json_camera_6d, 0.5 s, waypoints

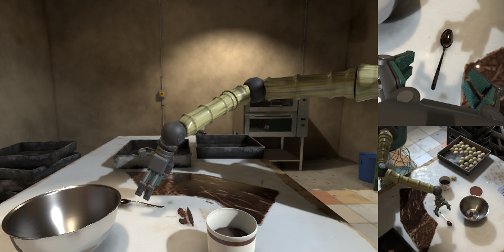R -150 231 768, -42 89 18, 14 -13 98, 112. Camera 400, -1 -99 -14
{"arm": {"position": [-0.150, 0.231, 0.768], "rotation": [-0.898, -0.434, 0.067, 0.137, -0.132, 0.982], "gripper": 0.112}}

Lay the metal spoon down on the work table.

{"arm": {"position": [-0.129, 0.155, 0.755], "rotation": [-0.900, -0.431, 0.067, 0.137, -0.133, 0.982], "gripper": 0.112}}
